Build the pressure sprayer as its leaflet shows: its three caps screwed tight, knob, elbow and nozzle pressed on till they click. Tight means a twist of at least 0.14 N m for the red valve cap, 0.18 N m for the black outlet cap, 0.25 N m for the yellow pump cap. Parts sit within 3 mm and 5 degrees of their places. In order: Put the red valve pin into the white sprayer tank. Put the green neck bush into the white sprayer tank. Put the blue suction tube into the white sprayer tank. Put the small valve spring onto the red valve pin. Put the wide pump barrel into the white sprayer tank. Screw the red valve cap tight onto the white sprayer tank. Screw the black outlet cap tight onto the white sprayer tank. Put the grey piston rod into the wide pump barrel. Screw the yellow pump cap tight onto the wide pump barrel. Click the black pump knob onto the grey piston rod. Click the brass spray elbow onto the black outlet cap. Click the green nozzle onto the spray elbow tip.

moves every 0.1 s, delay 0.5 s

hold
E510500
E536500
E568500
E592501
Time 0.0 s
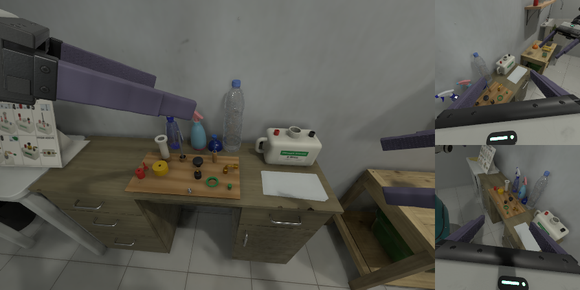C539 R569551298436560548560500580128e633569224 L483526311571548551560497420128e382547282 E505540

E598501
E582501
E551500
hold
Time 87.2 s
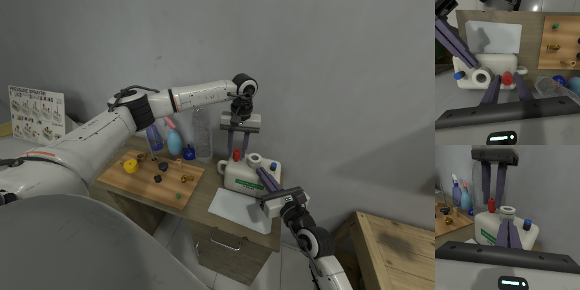C539 R539615352474516595596500527003e566613214 L519611367500600499400500495039e450549339 E536540

L501500500500443500500
L501500500500443500500e499499500
L500501501501443500500
L500501502501443500500
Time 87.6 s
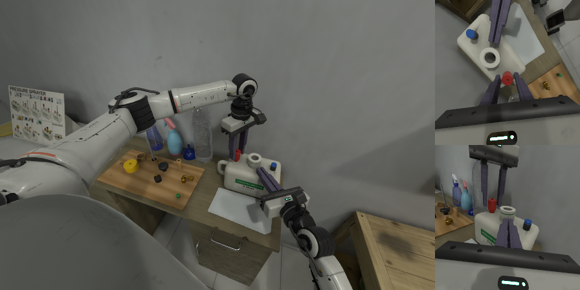C539 R539615352474516595596500527003e566613214 L519611367500600500432500427039e450549339 E536540

L500501501500443500500
L500501501500443500500
L500501501500443500500
L500501500500443500500
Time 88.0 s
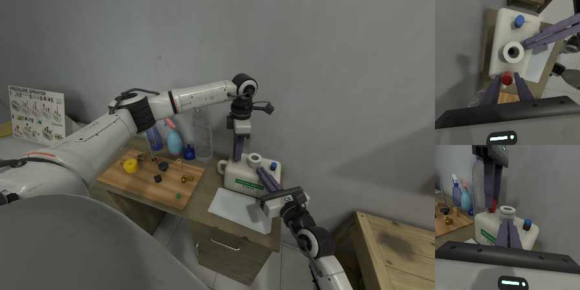C539 R539614352474516595596500527003e566613214 L519611367500600501524500403039e450550339 E536540

L500501500500443500500
L500500501500443500500
L500500501500443500500
L499501500500443500500
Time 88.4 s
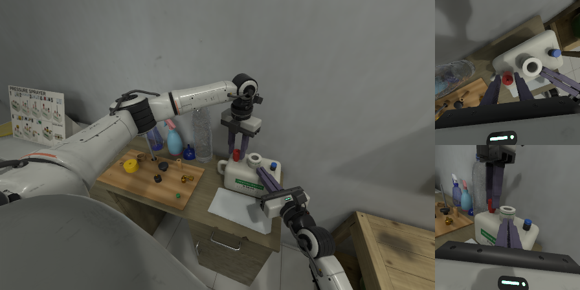C539 R540614352474516595596500527003e566613214 L519611367500600501590501457039e450551339 E536540

L500501500500443500500
L500501501500443500500
L500501501500443501500
L500501500500447500500
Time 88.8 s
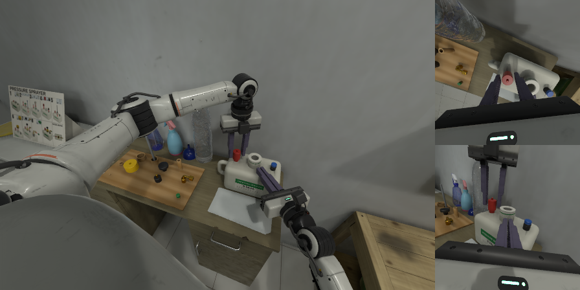C539 R539614352474516595596500527003e566613214 L519611367499600500591500542039e451553338 E536540

L500501500500467500500
hold
hold
L501500500500500500500
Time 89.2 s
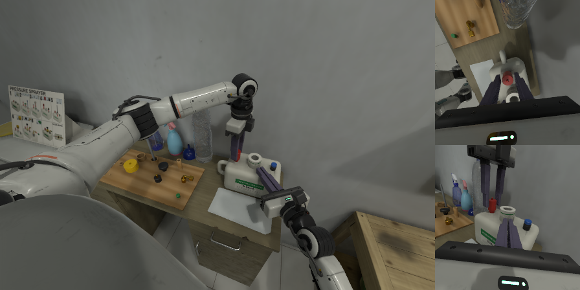C539 R540614352474516595596500527003e566613214 L519611367499600500526500597039e451555338 E536540

hold
hold
L500501501500500500461
hold
